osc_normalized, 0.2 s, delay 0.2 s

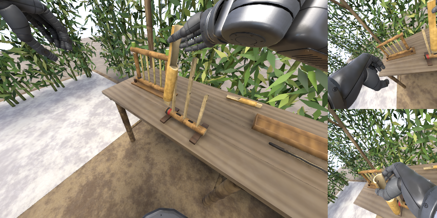R 542 -9 428, 53 73 -42, 83 -56 7, 31, tips 16 21 124, 20 67 126, 3 68 125, -12 56 120, -27 62 110. L 462 300 412, 25 -4 -97, -95 17 -26, 35, tips 15 -22 125, 21 -71 125, 4 -72 125, -13 -72 121, -28 -74 110. Base. Camera 165 7 489, 73 5 -68, 6 -100 -1

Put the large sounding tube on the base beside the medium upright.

[0.000, 0.000, 0.000, 0.000, 0.000, 0.000, 0.66, 0.000, 0.000, 0.000, 0.000, 0.000, 0.000, 0.000, 0.000, 0.000, 0.000, 0.000, 0.000, 0.000, 0.000, 0.000, 0.000, 0.000, 0.000, 0.000, 0.000, 0.000, 0.27, 0.000, 0.000, 0.000, 0.000, 0.000, 0.000, 0.000, 0.000, 0.000, 0.000, 0.000, 0.000, 0.000, 0.000, 0.000, 0.000, 0.000, 0.000]
